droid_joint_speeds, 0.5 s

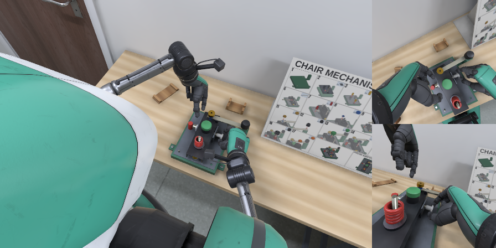R joints -2 26 -29 96 0 -18 54, 476 -88 864, 35 47 -81, 93 -5 37, 6, tips 16 32 124, 16 62 125, 7 45 63, -10 43 56, -22 42 51. L joints 45 13 -47 76 43 -87 49, 491 6 955, -48 -26 -84, -87 0 50, 28, tips 15 -17 124, 15 -77 125, 6 -43 74, -10 -40 66, -21 -39 60. Torso joints 397. Base. Camera 9 -166 1664, 49 23 -84, 41 -91 -1

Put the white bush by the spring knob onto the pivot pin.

[0.00, -0.01, 0.00, 0.03, 0.00, -0.03, 0.00, 1.00, 0.000, 0.000, 0.000, 0.000, 0.000, 0.000, 0.000, 0.000, 0.000, 0.000, 0.000, 0.000, 0.000, 0.000, 0.000, 0.00, 0.00, 0.00, 0.00, 0.00, 0.00, 0.00, 0.70, 0.000, 0.000, 0.000, 0.000, 0.000, 0.000, 0.000, 0.000, 0.000, 0.000, 0.000, 0.000, 0.000, 0.000, 0.000, 0.000, 0.000, 0.000, 0.000]
